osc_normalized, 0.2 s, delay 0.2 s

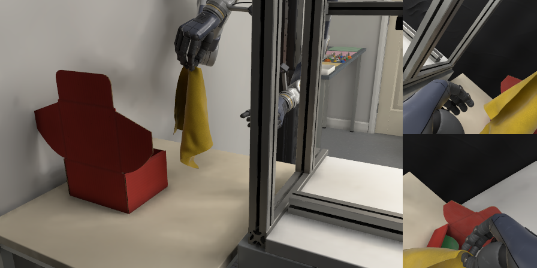R 547 -7 357, 6 -25 -97, 99 -13 9, 0, tips 16 42 122, 21 56 125, 5 56 125, -13 52 122, -28 54 109. L 398 87 182, 65 -71 -25, -74 -67 -3, 49, tips 15 -15 124, 21 -78 125, 4 -79 126, -13 -80 122, -27 -81 110. Base. Camera 1452 559 549, -81 -49 -34, -51 86 -3

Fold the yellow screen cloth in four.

[0.000, 0.008, 0.000, 0.000, 0.000, 0.000, 1.00, 0.000, 0.000, 0.000, 0.000, 0.000, 0.000, 0.000, 0.000, 0.000, 0.000, 0.000, 0.000, 0.000, 0.000, 0.000, 0.000, 0.008, 0.002, 0.000, 0.000, 0.000, -0.01, 0.000, 0.000, 0.000, 0.000, 0.000, 0.000, 0.000, 0.000, 0.000, 0.000, 0.000, 0.000, 0.000, 0.000, 0.000, 0.000, 0.000, 0.000]
